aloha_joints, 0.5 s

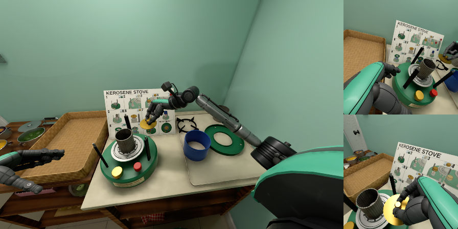R joints 36 45 -27 111 70 -63 41, 504 -103 242, -12 63 -77, 98 17 0, 4, tips 16 32 125, 16 58 126, 7 44 67, -10 42 59, -21 40 54. L joints 0 33 21 122 83 -82 29, 401 218 241, -15 -79 -59, -99 11 10, 96, tips 15 12 123, 21 -106 124, 4 -106 125, -13 -107 122, -28 -104 102. Torso joints 310. Base. Head -23 35. Camera 109 -35 579, 72 -33 -61, -40 -92 2
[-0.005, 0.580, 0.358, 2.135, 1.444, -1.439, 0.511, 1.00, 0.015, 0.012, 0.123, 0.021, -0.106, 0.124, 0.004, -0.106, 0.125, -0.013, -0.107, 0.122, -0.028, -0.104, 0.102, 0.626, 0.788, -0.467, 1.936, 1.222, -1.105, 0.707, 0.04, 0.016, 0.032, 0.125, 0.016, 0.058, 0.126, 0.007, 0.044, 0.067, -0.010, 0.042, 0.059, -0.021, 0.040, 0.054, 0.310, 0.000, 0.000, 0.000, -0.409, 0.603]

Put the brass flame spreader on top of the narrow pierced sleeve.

[-0.005, 0.579, 0.358, 2.136, 1.444, -1.439, 0.511, 1.00, 0.015, 0.012, 0.123, 0.021, -0.106, 0.124, 0.004, -0.106, 0.125, -0.013, -0.107, 0.122, -0.028, -0.104, 0.102, 0.782, 0.558, -0.637, 1.863, 1.112, -1.157, 0.747, 0.00, 0.017, 0.039, 0.123, 0.017, 0.052, 0.124, 0.007, 0.044, 0.067, -0.010, 0.042, 0.059, -0.021, 0.040, 0.053, 0.310, 0.000, 0.000, 0.000, -0.409, 0.603]
